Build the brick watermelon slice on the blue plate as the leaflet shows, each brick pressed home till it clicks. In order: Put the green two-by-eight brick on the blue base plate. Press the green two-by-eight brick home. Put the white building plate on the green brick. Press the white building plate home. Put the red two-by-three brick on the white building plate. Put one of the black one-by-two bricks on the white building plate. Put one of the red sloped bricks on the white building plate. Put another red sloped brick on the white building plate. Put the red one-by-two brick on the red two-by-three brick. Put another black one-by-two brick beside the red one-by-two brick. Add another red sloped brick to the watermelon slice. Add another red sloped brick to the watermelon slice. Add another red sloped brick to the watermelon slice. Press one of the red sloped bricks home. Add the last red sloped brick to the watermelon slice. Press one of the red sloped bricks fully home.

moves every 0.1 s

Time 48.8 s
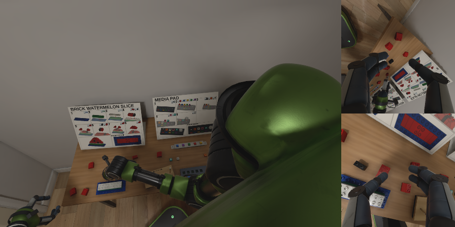C552 R426715319497585552583474549045t500469645i512530647m488530647e526658274 L365694269502583555435459564045t500532645i512470647m488469647e456658195

R481525495488540516500 L475494483511489498500
R485526495489536515500 L485496489508492498500
R490522496492527512500
R495516498495518508500
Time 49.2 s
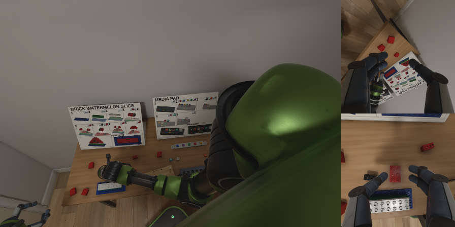C552 R421724317502591541599493511045t500469645i512530647m488530647e520658275 L358693264498577564427455552045t500532645i512470647m488469647e456658196

R498508499
R500503499499504502500
R501501499
hold
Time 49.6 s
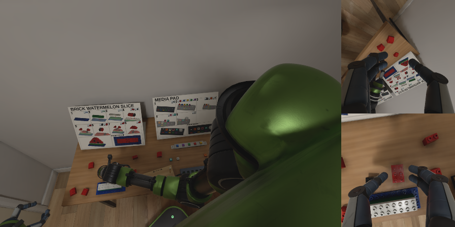C552 R420726317502592539600497503045t500469645i512530647m488530647e519658275 L358693264498576564427455551045t500532645i512470647m488469647e456658196

hold
hold
R501501500
R501503500
R501507500
